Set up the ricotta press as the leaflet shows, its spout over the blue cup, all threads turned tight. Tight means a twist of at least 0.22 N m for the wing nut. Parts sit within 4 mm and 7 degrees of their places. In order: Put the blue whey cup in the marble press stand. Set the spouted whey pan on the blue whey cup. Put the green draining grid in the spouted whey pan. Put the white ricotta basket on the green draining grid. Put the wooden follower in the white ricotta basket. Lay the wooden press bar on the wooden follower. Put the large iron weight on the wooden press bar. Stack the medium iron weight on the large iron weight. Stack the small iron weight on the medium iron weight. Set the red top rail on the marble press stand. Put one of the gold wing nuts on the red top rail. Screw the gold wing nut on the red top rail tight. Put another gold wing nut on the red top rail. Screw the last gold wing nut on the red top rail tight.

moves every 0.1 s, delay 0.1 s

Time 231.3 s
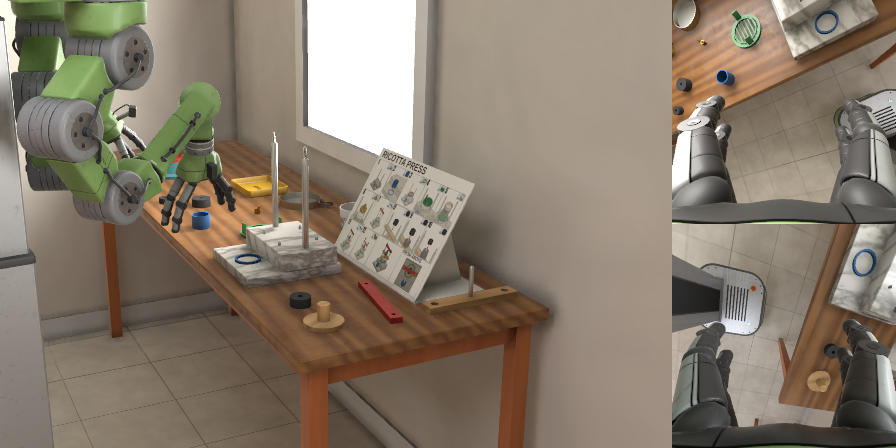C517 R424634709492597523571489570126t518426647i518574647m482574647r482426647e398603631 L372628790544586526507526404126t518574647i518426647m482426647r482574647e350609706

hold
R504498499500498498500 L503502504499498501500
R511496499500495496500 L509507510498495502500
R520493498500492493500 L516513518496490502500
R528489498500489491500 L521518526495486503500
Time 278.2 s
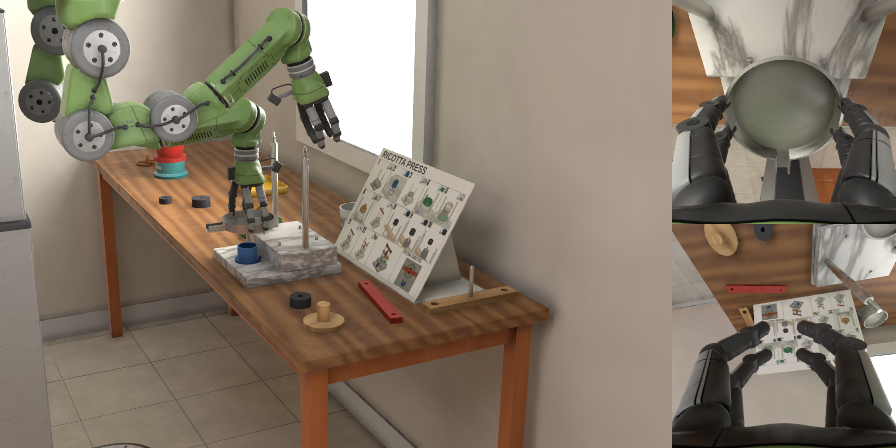C517 R491599738531594515466496594029t518477646i518522647m482522646r482477647e412580700 L443659780500600500544500410120t519568648i518432647m482432647r482567647e366600776

hold
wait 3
L498499500
hold
hold
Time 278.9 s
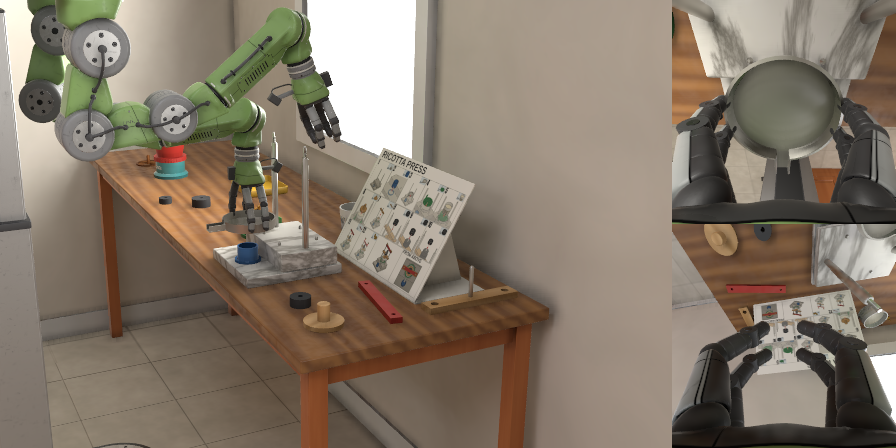C517 R491599738531594515466496594029t518477646i518522647m482522646r482477647e412580700 L443659780500600500544500410120t519568648i518432647m482432647r482567647e366600776

L499499501500499500500
hold
hold
L507500503
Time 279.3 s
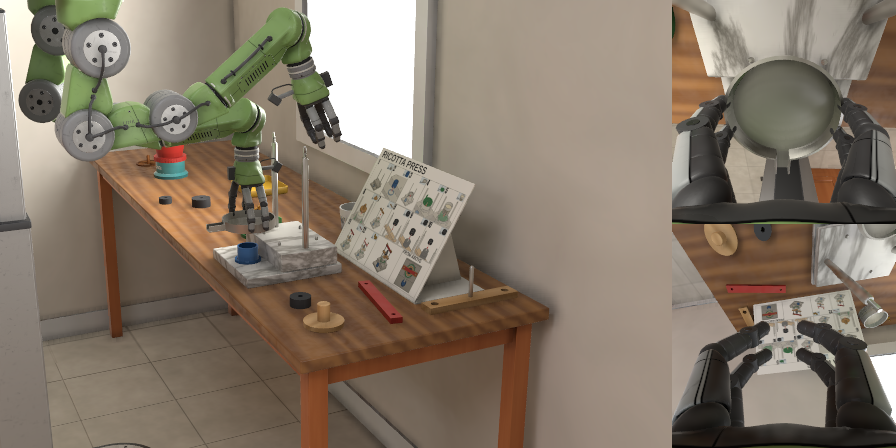C517 R491599738531594515466496594029t518477646i518522647m482522646r482477647e413580700 L443659781500600500544500410120t519568648i518432647m482432647r482567647e366600776

L516502508
L525503512
L528504514
L530504514
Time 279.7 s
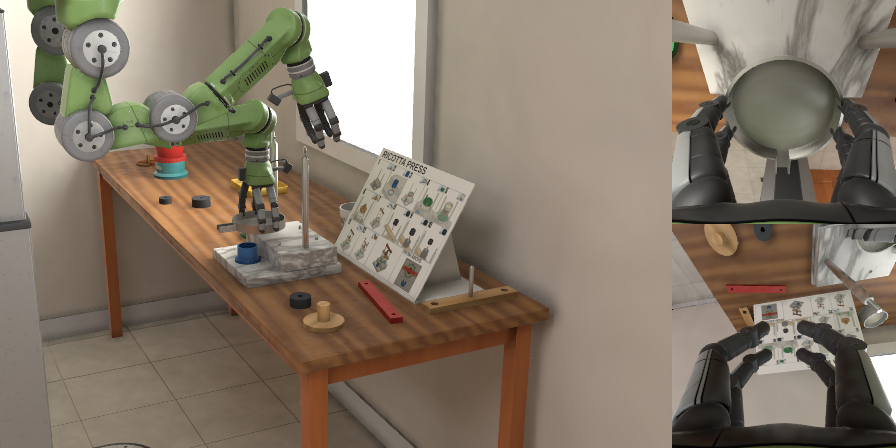C517 R491599738531594515466496594029t518477646i518522647m482522646r482477647e413580700 L451660784499600500545501410120t519568648i518432647m482432647r482567647e372599777

L529504514500499499500
L527503514
L525503512
L519504509
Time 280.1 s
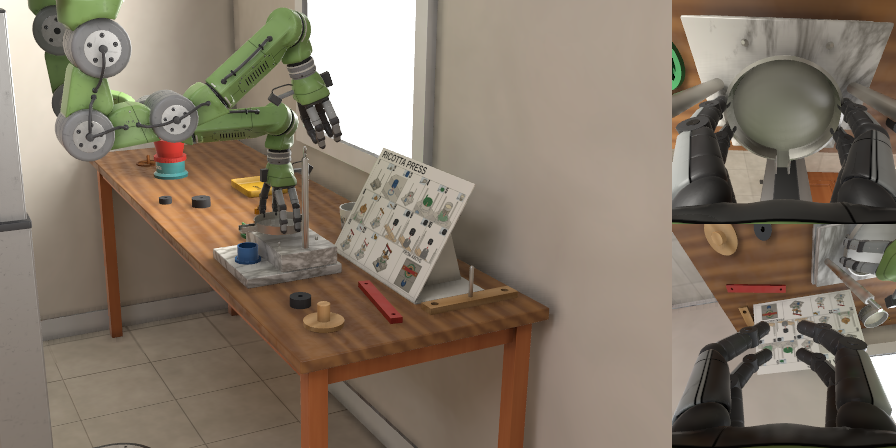C517 R491599738531594515466496594029t518477646i518522647m482522646r482477647e412580700 L463663790499600500545500411120t519568648i518432647m482432647r482567647e385596780

L511506506
L504508503
L500509500
L499508500
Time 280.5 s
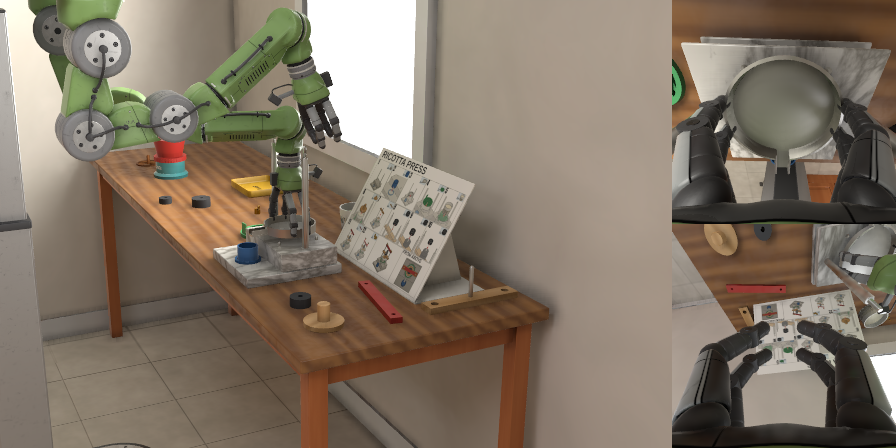C517 R491599738531594515466496594029t518477646i518522647m482522646r482477647e412580700 L468666792499600500545500411120t519568648i518432647m482432647r482567647e391594781

L499507500
L499506500
L498506499
L499503500
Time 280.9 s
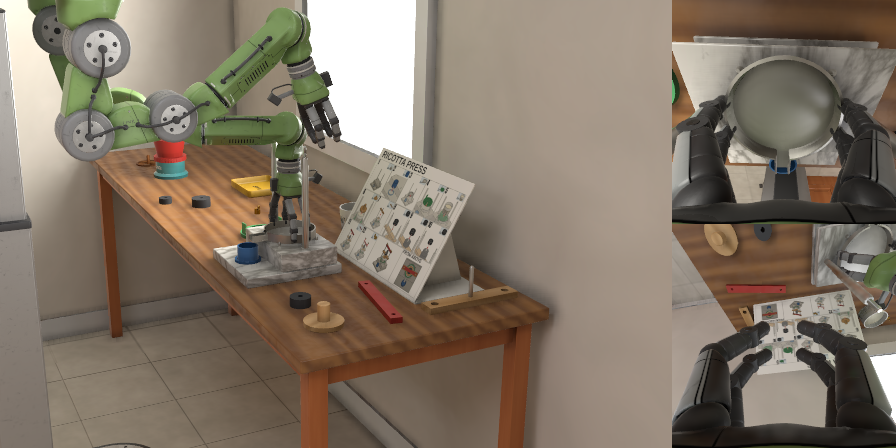C517 R491599738531594515466496594029t518477646i518522647m482522646r482477647e412580700 L467670792500600500545500411120t519568648i518432647m482432647r482567647e392595781

hold
Lt500474504i500536504
hold
L499501500t500481503i500527504m500531504r500470504
Lt499494502i500509503m500510503r500490503
Lt500501500i500499500m500499500r500501500
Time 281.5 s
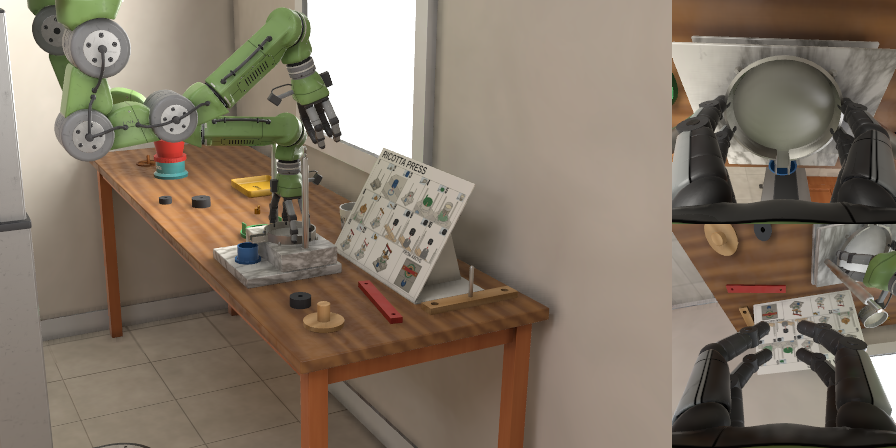C517 R491599738531594515466496594029t518477646i518522647m482522646r482477647e412580700 L468670792500600500545500411123t519569647i518431647m482431647r482568647e392596782

Lt500501500i500499500m500499500r500501500
Lt500501500i500499500m500499500r500501500
Lt500502501i500499501m500499501r500501501
Lm500499501r500502501
Lt499501500
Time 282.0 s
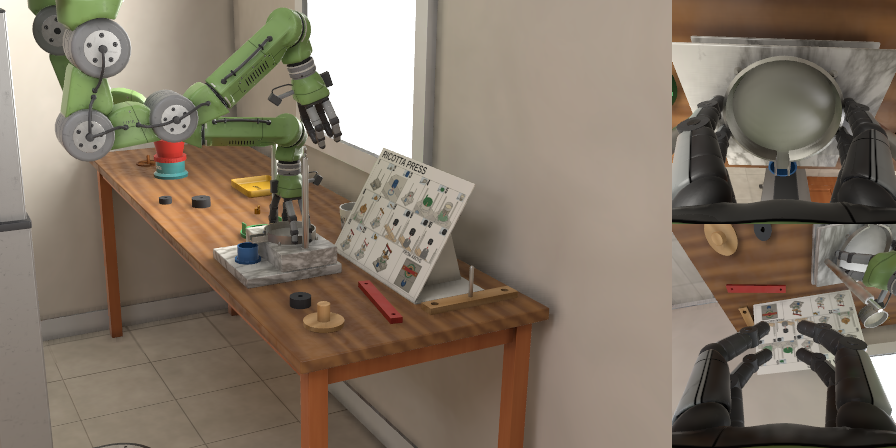C517 R491599738530594515466496594029t518477646i518522647m482522646r482477647e412580700 L468670792500600500545500411126t519572648i518428647m482428647r482571647e392596782

hold
Lr500499500
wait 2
L498489500i500501500
L497480499
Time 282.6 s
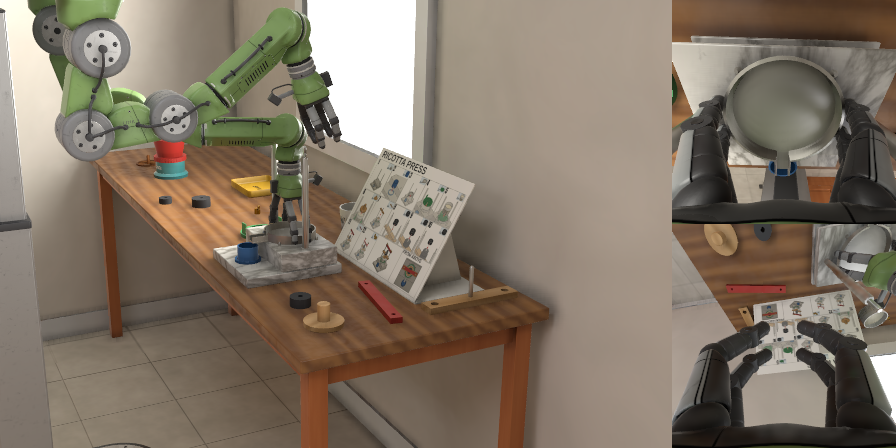C517 R491599738531594515466496594029t518477646i518522647m482522646r482477647e412580700 L467670792500600500545500411126t518573647i518427648m482428648r482572647e392596781

L494477497t500501500
L488482494i500499500m500499500r500501500
L478489490i500498499m500499499r500502499e481507495
L469494485m500499499e472513493
